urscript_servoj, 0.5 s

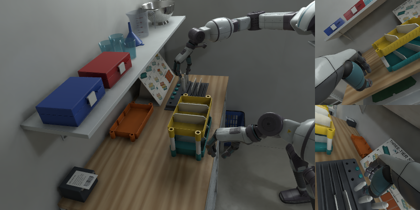R joints 76 73 -53 99 77 -53 3, 735 -465 156, 0 -1 -100, 94 35 0, 33, tips 21 31 153, 34 85 155, 9 85 154. L joints 77 72 -65 125 35 -44 50, 678 267 152, 27 -8 -96, -91 30 -28, 21, tips 21 -38 153, 33 -78 154, 9 -79 155. Torso joints 452. Base. Camera 870 963 883, 4 -83 -55, -99 3 -12
servoj([1.3246, 1.2694, -0.9178, 1.7281, 1.3425, -0.9336, 0.0496]) # right
rq_move(185) # right
set_thumb([0.021, 0.031, 0.153]) # right
set_index([0.034, 0.085, 0.155]) # right
set_middle([0.009, 0.085, 0.154]) # right
servoj([1.3429, 1.2644, -1.1422, 2.1790, 0.6159, -0.7686, 0.8729]) # left
rq_move(211) # left
set_thumb([0.021, -0.038, 0.153]) # left
set_index([0.033, -0.078, 0.154]) # left
set_middle([0.009, -0.079, 0.155]) # left
set_torso([0.452])
set_base([0.000, 0.000, 0.0000])

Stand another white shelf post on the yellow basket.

servoj([1.2874, 1.2596, -0.9276, 1.7126, 1.3234, -0.8891, 0.0441]) # right
set_middle([0.009, 0.084, 0.154]) # right
rq_move(210) # left
set_base([0.000, 0.000, -0.0001])
